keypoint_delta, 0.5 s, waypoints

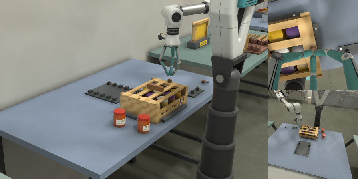R 199 656 1862, 1 100 0, 97 -1 23, 4, tips 0 -8 200, 7 4 200, -7 4 200. Base. Camera 800, 1 37 93, 100 -3 0

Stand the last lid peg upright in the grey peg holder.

R501493501497500499506500501t500498500i500500500m500500500 B500500500
